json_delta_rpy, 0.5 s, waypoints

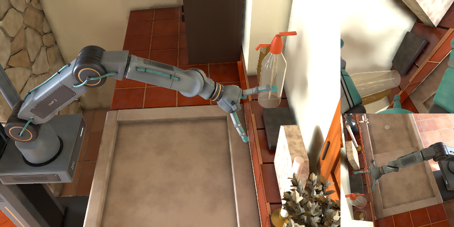R 893 -10 1156, 85 -5 -52, -52 8 -85, 142, tips 0 -109 127, 96 55 129, -96 55 129. Camera 719 -828 2044, -10 68 -73, 99 3 -11

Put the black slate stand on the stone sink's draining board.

{"arm": {"position": {"x": 25.8, "y": 11.8, "z": -22.1}, "rotation": {"roll": -3.3, "pitch": -16.8, "yaw": 8.5}, "thumb": {"thumb_x": 0.0, "thumb_y": -0.2, "thumb_z": -0.2}, "index": {"index_x": 0.1, "index_y": 0.0, "index_z": 0.0}, "middle": {"middle_x": -0.1, "middle_y": 0.0, "middle_z": -0.1}}}
